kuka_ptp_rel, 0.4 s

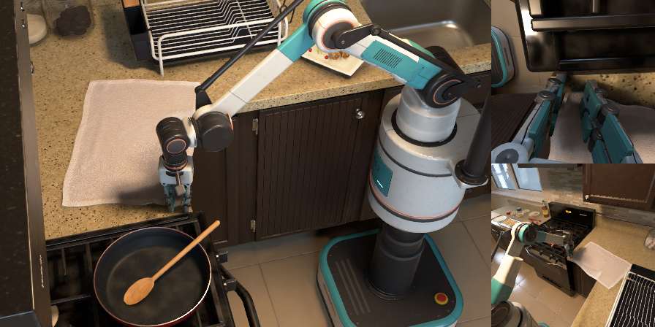R joints -4 53 130 0 90 110, 757 50 940, 0 0 -100, 96 -27 0, 28. Torso joints 182. Camera 892 1272 2446, -17 -65 -74, -97 25 1

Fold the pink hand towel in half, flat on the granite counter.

PTP_REL {A1 0.04, A2 -0.80, A3 -0.47, A4 0.00, A5 -0.02, A6 -0.04}
